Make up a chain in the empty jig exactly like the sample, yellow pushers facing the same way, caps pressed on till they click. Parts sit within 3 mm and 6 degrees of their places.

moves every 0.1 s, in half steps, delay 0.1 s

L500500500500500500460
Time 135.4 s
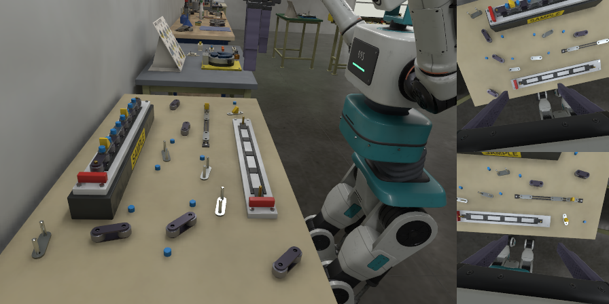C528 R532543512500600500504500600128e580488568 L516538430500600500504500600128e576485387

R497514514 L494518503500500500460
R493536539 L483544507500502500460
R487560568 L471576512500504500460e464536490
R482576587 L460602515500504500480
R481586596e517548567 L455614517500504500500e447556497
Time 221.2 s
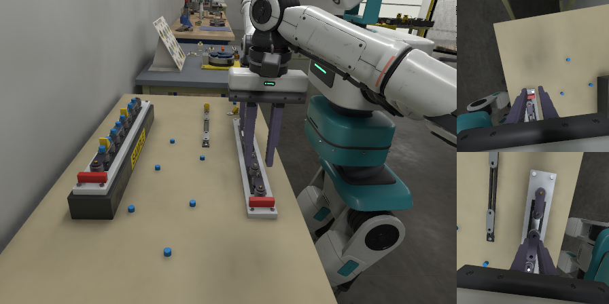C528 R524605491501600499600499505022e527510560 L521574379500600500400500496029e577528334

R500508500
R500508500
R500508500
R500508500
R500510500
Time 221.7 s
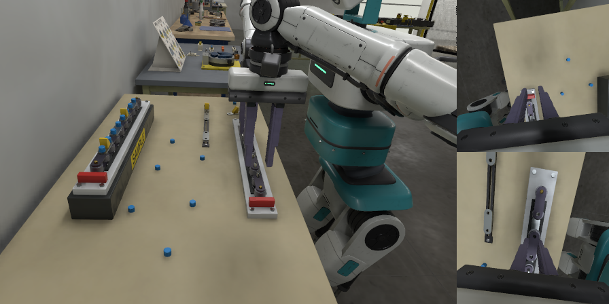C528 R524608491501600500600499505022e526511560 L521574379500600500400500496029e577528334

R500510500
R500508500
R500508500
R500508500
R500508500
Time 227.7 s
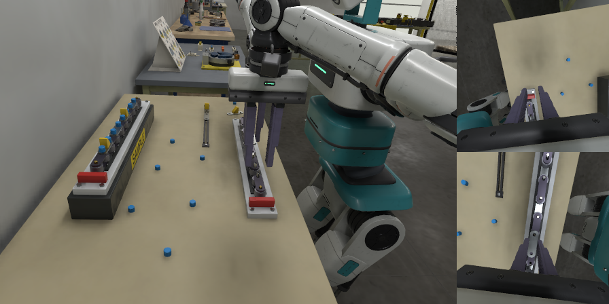C528 R526598453499600501600501505021e522506525 L521574379500600499400500496029e577528334

R502530496
R500510500
hold
hold
hold
R497502501
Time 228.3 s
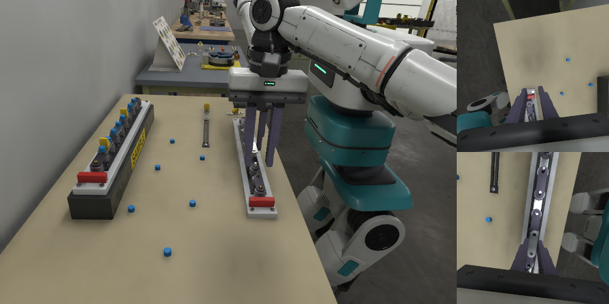C528 R526603452500600500600500505021e521508522 L521574379500600500400500496029e577528334

R497504501500502500500
R498508499
R498508499
R500508500
R500508500
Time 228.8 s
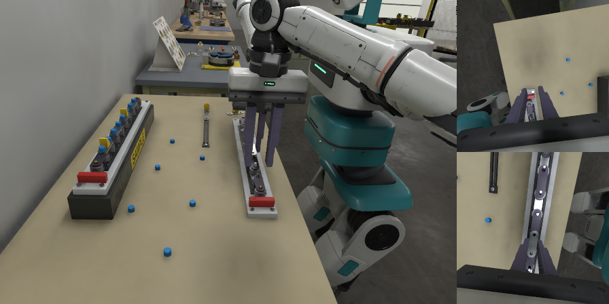C528 R526605452500600500600500504021e520509522 L521574379500600500400500496029e577528334

R500510500
R500510500
R500510500
R499508502
R499504502
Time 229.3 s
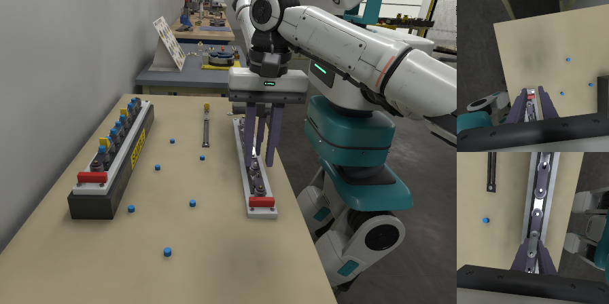C528 R526607452500600500600500504021e520511521 L521574379500600500400500496029e577528334

R500502500
hold
hold
R500502500500500500510
R500502500500500500508
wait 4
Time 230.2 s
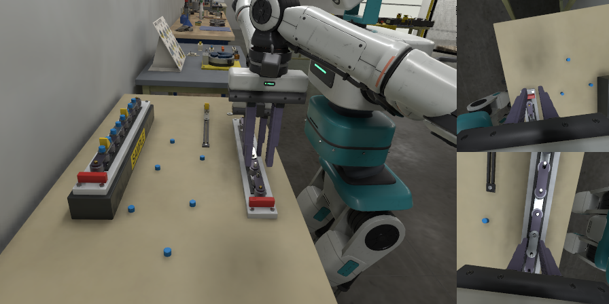C528 R526608452500600500600500504029e520511521 L521574379500600500400500496029e577528334

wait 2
R499468502
R496440507500500500509
R486442531
R473460560e510478568
R460482590
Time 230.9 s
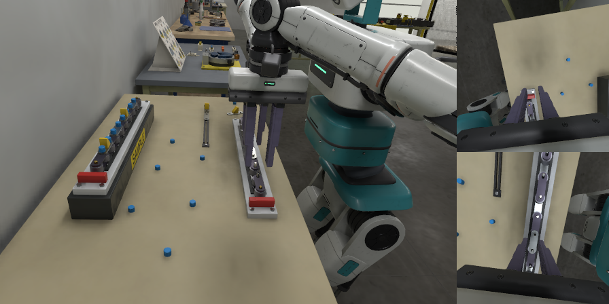C528 R524597457500600500600500504034e522505531 L521574379500600500400500496029e577528334

R451504612
R448514622
R447514623
R446514625e535522606
R446514625e541522595
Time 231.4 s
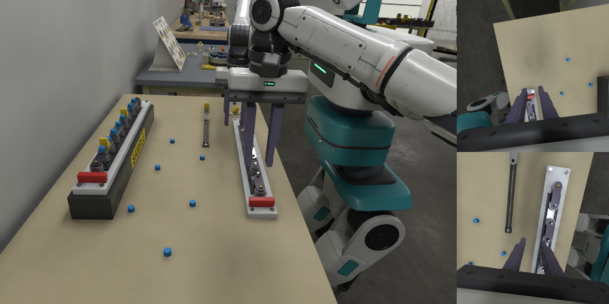C528 R510598489500600499600500504038e528511563 L521574379500600500400500496029e577528334

R444514624e543528586
R444514624e547530579
R444514624e545530566
R443514622e540528553
R449516611e533526540
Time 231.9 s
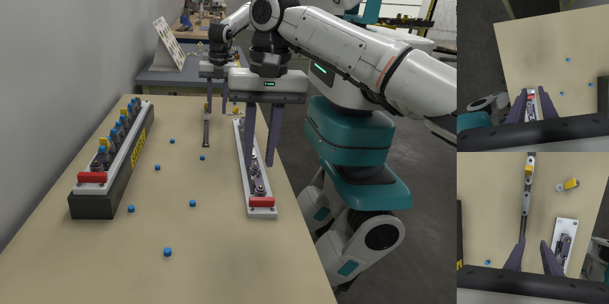C528 R495602524500600499600500504038e541519584 L521574379500600500400500496029e577528334

R458520593502498501500e524524528
R473536560e507520513
R486548527
R494532508
hold
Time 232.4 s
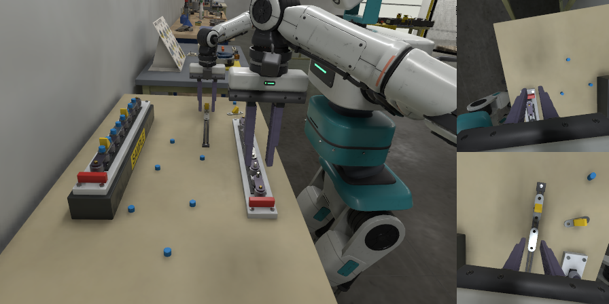C528 R488611542501600500600499505038e544525588 L521574379500600500400500496029e577528334

R500500500
hold
R498504499
R501516498
R504528497
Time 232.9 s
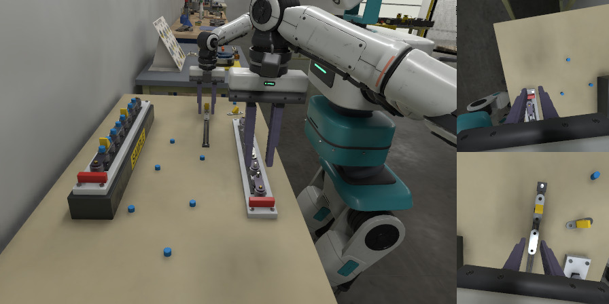C528 R488612542500600500600500505038e544525588 L521574379500600500400500496029e577528334

R502522496e496520503
R499510497e498520504
R500504500
hold
hold
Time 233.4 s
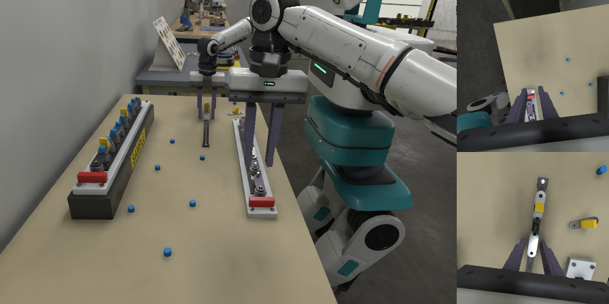C528 R488617542500600500600500505038e543528589 L521574379500600500400500496029e577528334

R500500500500500500471
hold
hold
hold
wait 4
R505474496
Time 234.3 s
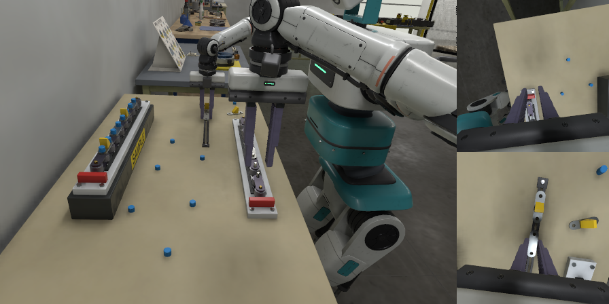C528 R488617542500600500600500505021e543528589 L521574379500600500400500496029e577528334

R513450489
R532450465
R556462441
R573464421
R584460408e485466477
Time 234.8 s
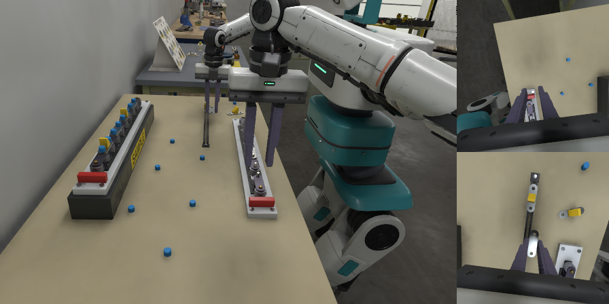C528 R497606532499600500600501505021e544524588 L521574379500600500400500496029e577528334

R590460405e479458467
R589462407e474460459
R579474417e471466456
R565492432e471474456
R541522456
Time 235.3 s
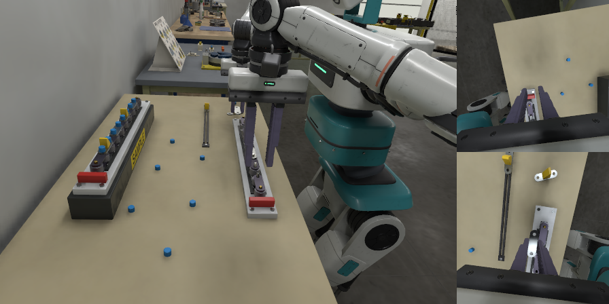C528 R518597509499600501600501505021e539514579 L521574379500600499400500496029e577528334

R517544480
R505534494
R501512498
hold
hold
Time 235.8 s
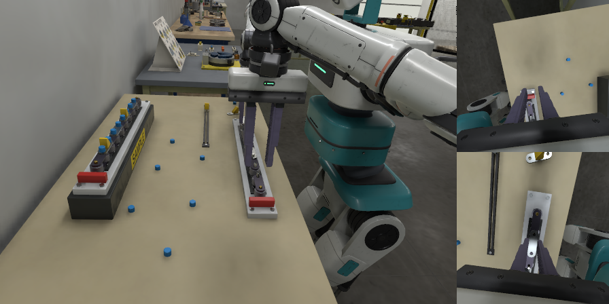C528 R524603503500600500600500505021e534515575 L521574379500600499400500496029e577528334

hold
R500502500500502500500
R500506500
R500510500
R500510500
R500508500
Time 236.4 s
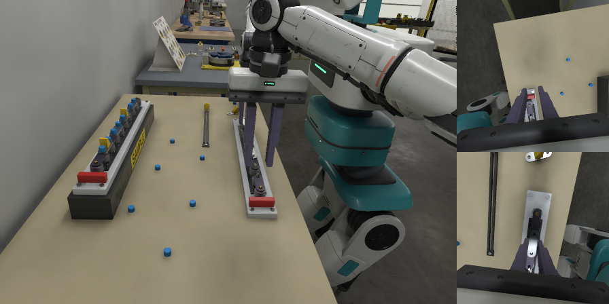C528 R524605503500600500600500504021e533516574 L521574379500600500400500496029e577528334

R500508500
R500508500
R500508500
R500508500
R500508500
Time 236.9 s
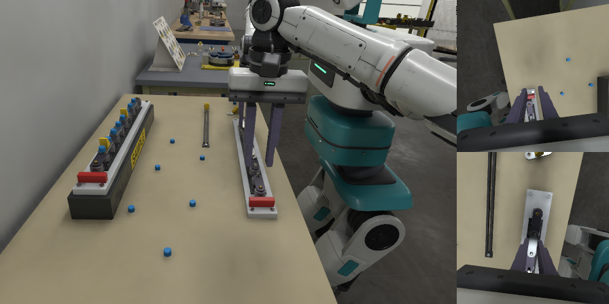C528 R524607503500600500600500504021e533517574 L521574379500600500400500496029e577528334

hold
hold
R500502500501500498510
R500502500501500498508
R500502500500500500500
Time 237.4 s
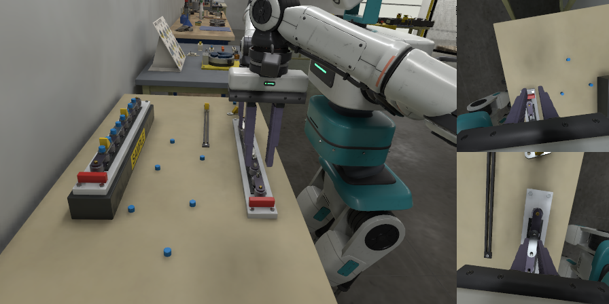C528 R524608503500600500600500504021e532517574 L521574379500600500400500496029e577528334

hold
hold
hold
hold
hold
hold
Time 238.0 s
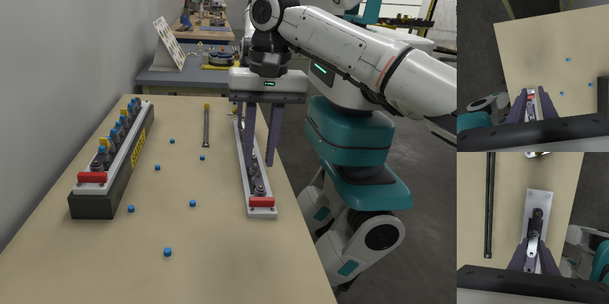C528 R524608503500600500600500504029e532518574 L521574379500600500400500496029e577528334

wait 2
R500474500
R499448506500500500540
R497448528500496500540e535482532
R492462554500490500540e549498553
R488482584500484500540e566522573
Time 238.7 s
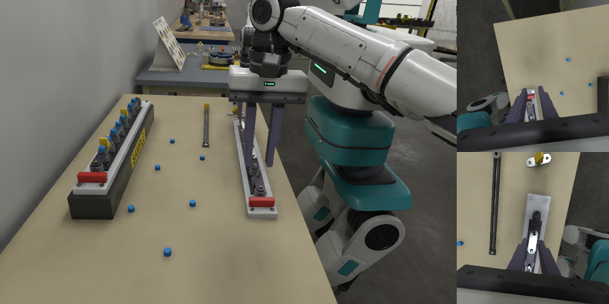C528 R523598507500600500600500506029e540515581 L521574379500600500400500496029e577528334

R485498607501480498540e579542582
R484506618501478498528e588554577
R484508622502478501500e592558566
R483508624502478501500e589558551
R484508622503478499500e582552538
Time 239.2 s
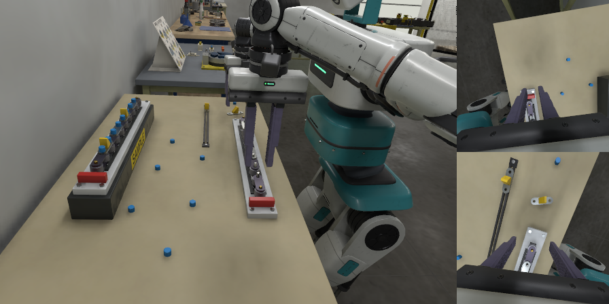C528 R519598534500600499597500524088e560527598 L521574379500600500400500496029e577528334

R485514607504480500500
R487520586504484500500
R492534554
R496544525502496501500
R498532508
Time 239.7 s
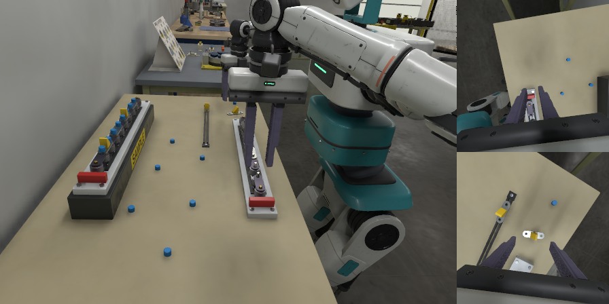C528 R517603560501600499592500539088e577538605 L521574379500600500400500496029e577528334

hold
hold
hold
hold
R500518500
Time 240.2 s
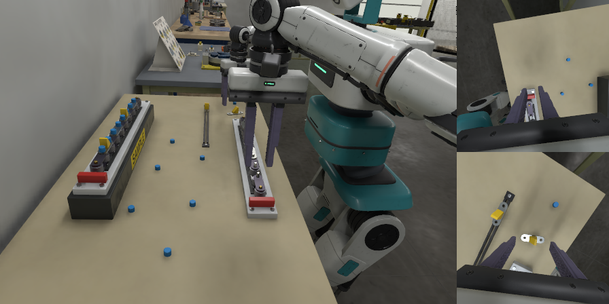C528 R516607561500600500592500540088e577539605 L521574379500600500400500496029e577528334

R500538500
R500544500
R500540500
R500526500
R500510500
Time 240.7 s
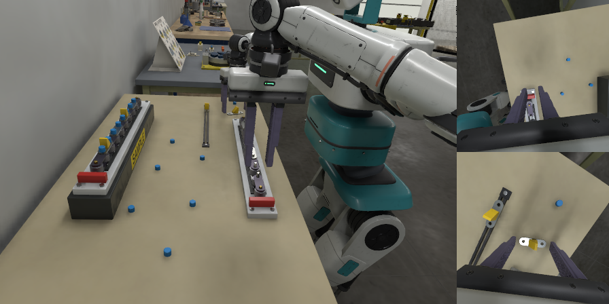C528 R516617561501600500592499540088e576540605 L521574379500600500400500496029e577528334

hold
hold
R500500500500500500471
hold
hold
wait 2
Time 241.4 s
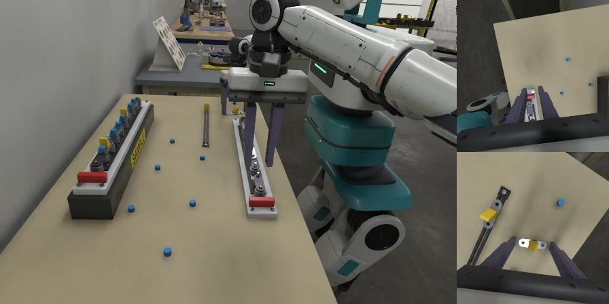C528 R516617561500600500592500540087e576540605 L521574379500600500400500496029e577528334

hold
hold
hold
R499472497
R501444494502504501500
R504440475500518500500
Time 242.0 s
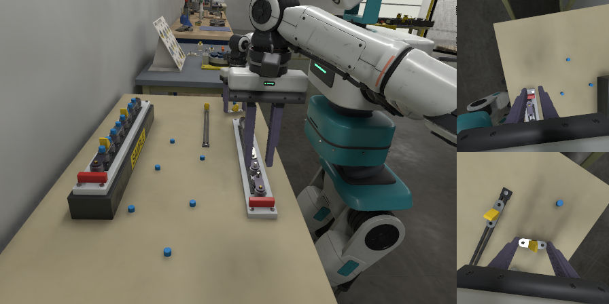C528 R516613561500600500592500539072e577540605 L521574379500600499400500496029e577528334

R506450449500534500500
R508464423501550498500
R509474405500562500500
R511478397498568499500
R513478396497570501500
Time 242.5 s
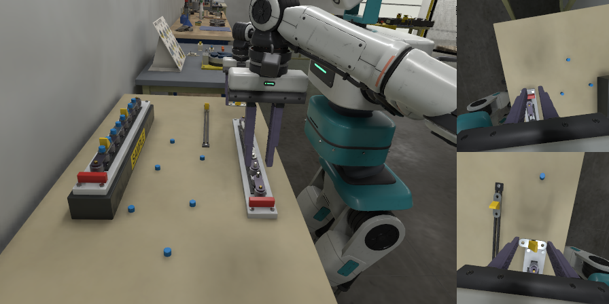C528 R518601539500600501599500490072e561530599 L521574379500600499400500496029e577528334

R512478398497570501500e425448450
R511478397498568499500e422444437
R512478396498568499500e426446430
R512478396497570501500e434450423
R511478397497570501500e442450416
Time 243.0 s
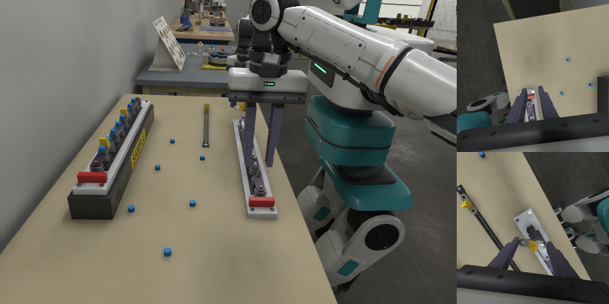C528 R522595510500600501572501430072e540515581 L521574379500600499400500496029e577528334

R509478396497570501500
R510476395497570501500
R510482399497568501500
R509506414497558501500
R506532433498544499500e476488424
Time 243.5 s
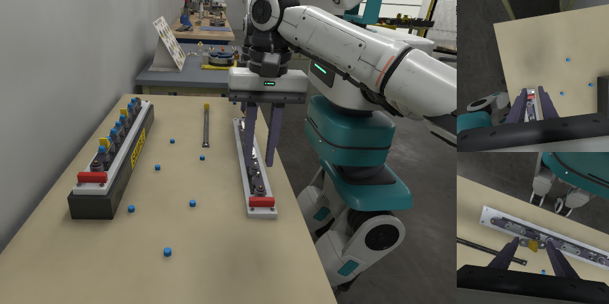C528 R524591485500600501521500402072e530505560 L521574379500600499400500496029e577528334

R502550461498526499500
R500556487
R500538500499502502500
hold
hold
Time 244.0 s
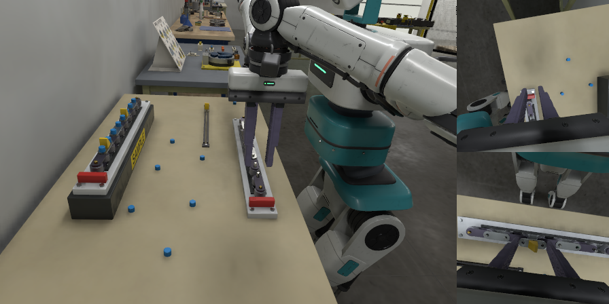C528 R525602478500600500504500400072e524506547 L521574379500600499400500496029e577528334

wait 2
R500502500
R500506500497500501500
R500508500
R500508500
R500508500
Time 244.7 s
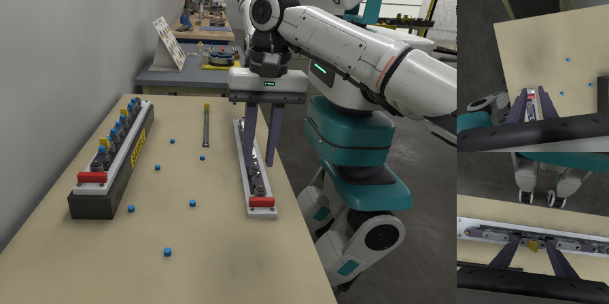C528 R525603478500600499504499400072e524507548 L521574379500600500400500496029e577528334

R500510500
R500510500
R500510500
R500508500
R500508500
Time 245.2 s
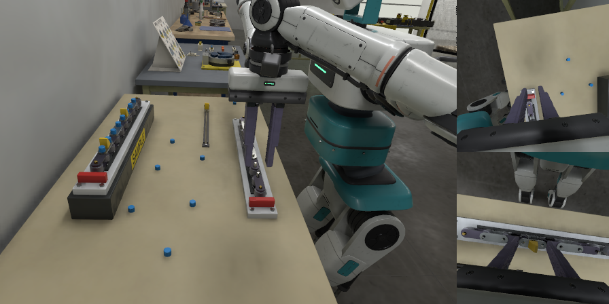C528 R525605478500600499505499400072e523508547 L521574379500600500400500496029e577528334

hold
hold
R500500500500500500510
R500500500500500500508
hold
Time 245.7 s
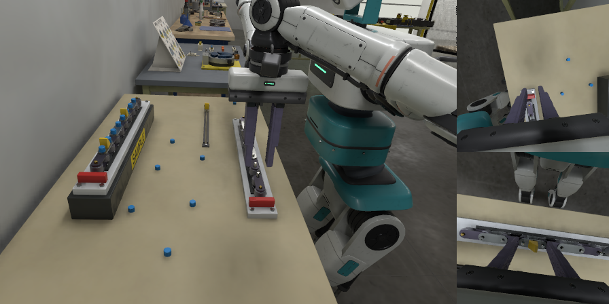C528 R525606478500600499504499400073e523508547 L521574379500600500400500496029e577528334

hold
hold
hold
hold
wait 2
R500468500
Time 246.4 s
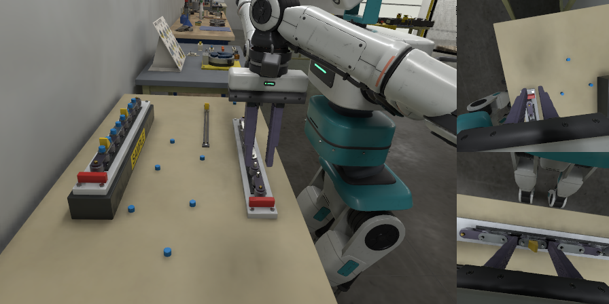C528 R525606478500600499504499400080e523508547 L521574379500600500400500496029e577528334

R498438504500498500500
R491426522500488500500
R480432548500476500460
R464466578500460500460
R453502604500446500460
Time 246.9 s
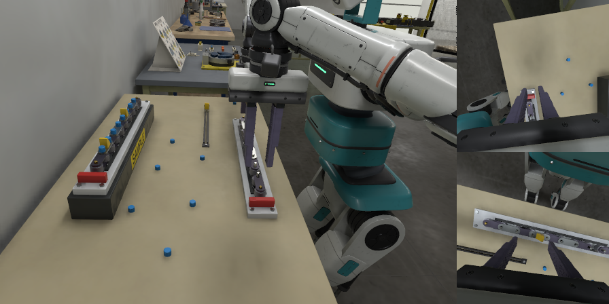C528 R520590488499600498523499403080e530506562 L521574379500600500400500496029e577528334

R449516615503440499500e539546599
R447518619503438499500e547544588
R444518620502436501473e552546581
R446520621502436501500e552546570
R446518621504438502500e547540554
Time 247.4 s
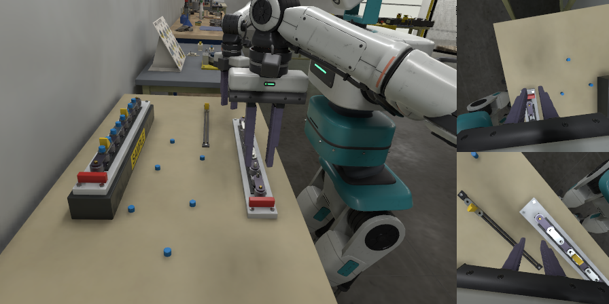C528 R506595521501600498574498433034e544520586 L521574379500600500400500496029e577528334

R444518620504438502500e543534543
R443518622502436501500
R443518622502436501500
R448518613504440502500
R453516599504448502500
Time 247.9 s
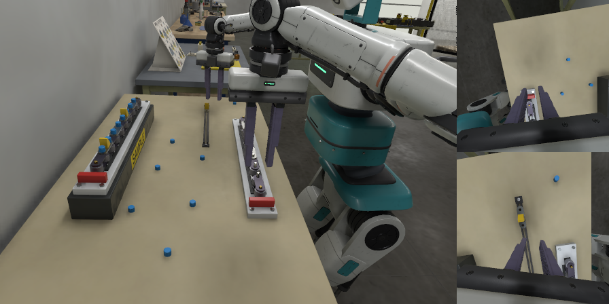C528 R492600554501600499599499486034e554529596 L521574379500600500400500496029e577528334

R467524568502464501500
R481530537501480503500
R491520513
R496506503
R498500499502500501500
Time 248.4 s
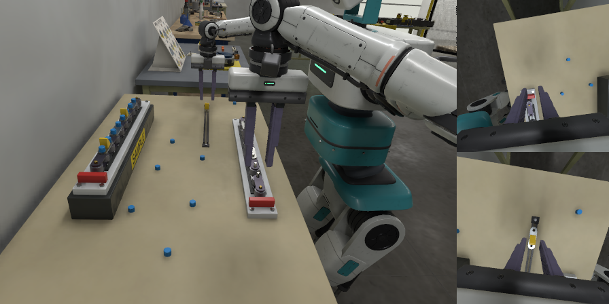C528 R487605564500600499600500505034e555531597 L521574379500600500400500496029e577528334

R500500500
R500502500
R499516497
R499530497502500501500e495500497
R499536497e495500497
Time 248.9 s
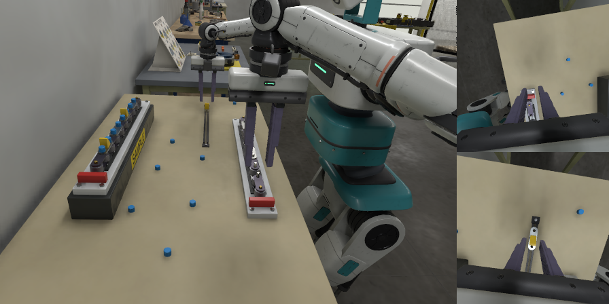C528 R487608564500600500600500505034e554532596 L521574379500600500400500496029e577528334

R500532500
R500522500
R500510500
hold
hold
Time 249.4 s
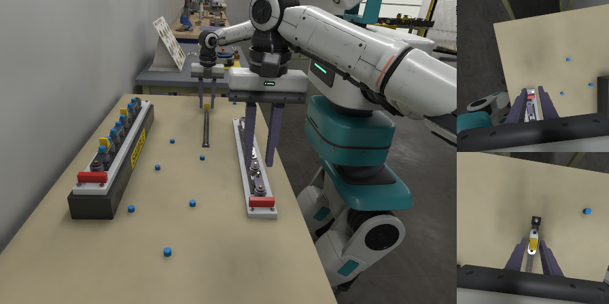C528 R487614564500600501600500505034e554532596 L521574379500600500400500496029e577528334

R500500500500500500473
hold
hold
hold
hold
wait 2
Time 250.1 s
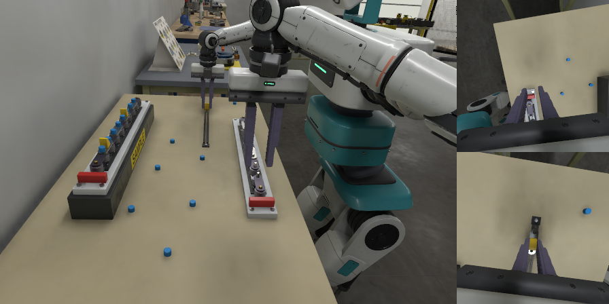C528 R487614564500600501600500505017e554533596 L521574379500600500400500496029e577528334

hold
R502488492
R508476477500504500500
R517466446500508500500
R527462417500512500500
R533458402501516498500
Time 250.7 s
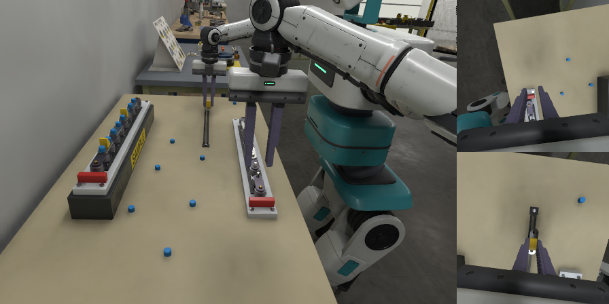C528 R490607553499600501600501499017e552530595 L521574379500600499400500496029e577528334

R535456394499518497500e467466472
R537454391498518499500e464460465
R538454389498518499500e460462459
R538456389498518499500e456462450
R537456391498518499500e457458444
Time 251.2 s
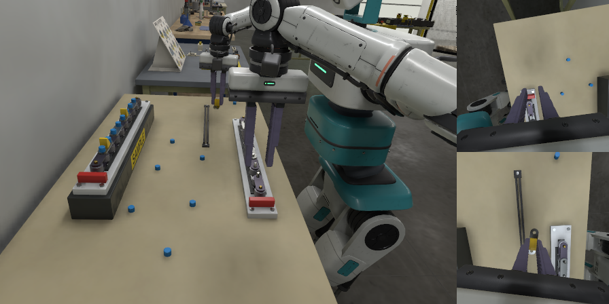C528 R500594522500600501598500482017e541520584 L521574379500600499400500496029e577528334

R537454391498518499500e459456436
R537454391498518499500e461456428
R537454391498518499500e465456421
R535454390498518499500e470454415
R537456391498518499500
